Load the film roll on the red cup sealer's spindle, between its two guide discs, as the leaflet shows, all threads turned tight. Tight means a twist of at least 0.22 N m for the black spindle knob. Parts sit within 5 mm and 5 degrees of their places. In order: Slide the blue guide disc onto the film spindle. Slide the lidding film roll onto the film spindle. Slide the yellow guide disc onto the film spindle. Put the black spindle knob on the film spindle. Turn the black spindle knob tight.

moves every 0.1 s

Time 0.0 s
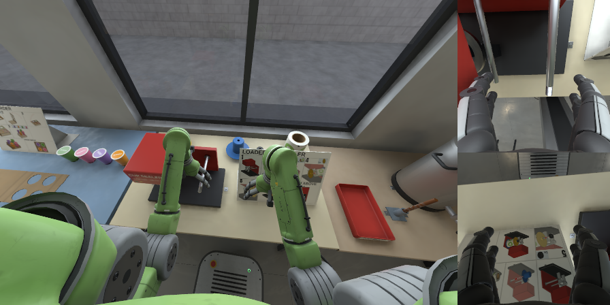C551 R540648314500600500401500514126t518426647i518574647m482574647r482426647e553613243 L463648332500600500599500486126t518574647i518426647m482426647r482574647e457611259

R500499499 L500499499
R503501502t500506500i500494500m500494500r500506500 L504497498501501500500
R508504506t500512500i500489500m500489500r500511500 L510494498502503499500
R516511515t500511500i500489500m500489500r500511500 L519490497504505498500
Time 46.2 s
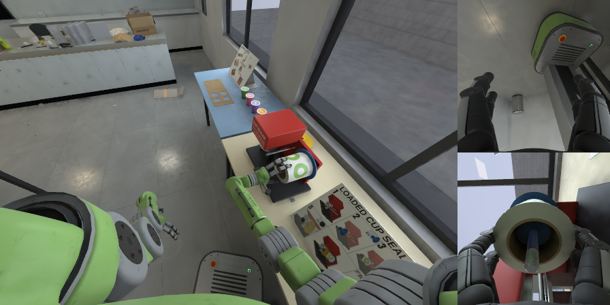C552 R570658351595499532501600500111t519437648i518565647m482563647r482438648e542631265 L412740290522582447598482513126t518574647i518426647m482426647r482574647e433635280

R503499499i503433491m503435490r503559493
Ri503433490m503436490r503559493
Ri503433491m503435490r503559493
R501498499i503433491m503435490r503559493
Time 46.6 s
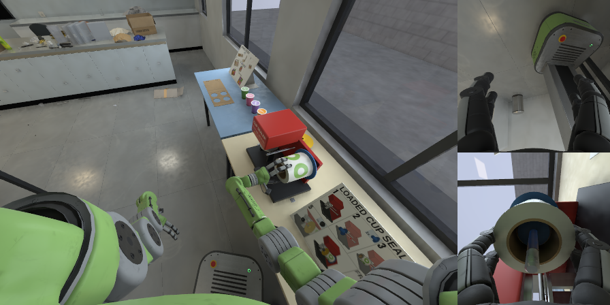C551 R571658351595499532501600500111t519437648i518565647m482563647r482438648e542631265 L412740290522582447598482513126t518574647i518426647m482426647r482574647e433635280

Ri503433491m503435490r503559493
Ri503433491m503436491r503558493
Ri503433491m503436491r503558493
Ri503433490m503436490r503558493
Ri503433490m503435490r503558493
Ri503433490m503435490r503558493
Ri503433490m503436490r503558493
Ri503433490m503436490r503558493
Ri503433490m503436490r503558493
Ri503433490m503436490r503558493
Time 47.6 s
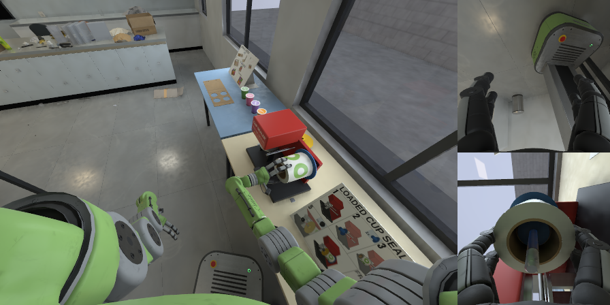C552 R570658351595499532501600500111t519437648i518565647m482563647r482438648e542631265 L412740290522582447598482513126t518574647i518426647m482426647r482574647e433635280

Ri503433490m503436490r503558493
R501499499500500500500t499532500i503445496m503447496r503548497
Rt499512502i501478503m501479502r501518502
Rt500499500i500501500m500501500r500499500
Ri500501500m500501500
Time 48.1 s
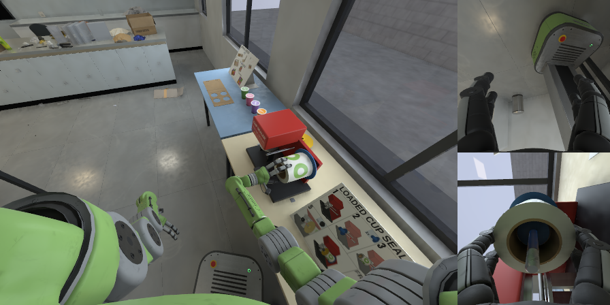C551 R570658351595499532501600500114t519436647i518566647m482564647r482437648e542631265 L412740290522582447598482513126t518574647i518426647m482426647r482574647e433635280

Rt500498500i500501500m500501500r500498500
Rt500498500i500500501m500500501r500498500
Rt500494500i500503501m500503501r500495500
R501500498t500492500i500505501m500507501r500493500
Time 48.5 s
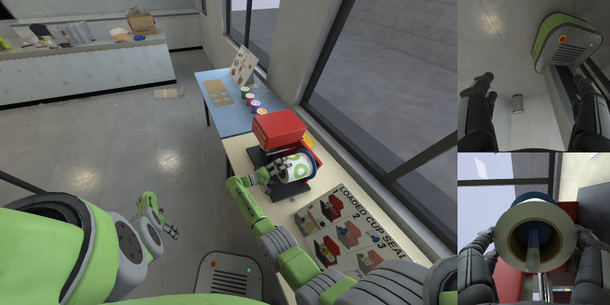C552 R570658351595499532501600500122t519432647i518570647m482568647r482433647e542631265 L412740290522582447598482513126t518574647i518426647m482426647r482574647e433635280

Ri500504500m500506499
Rr500496500
R500500499
R495500497m500501500r500499500
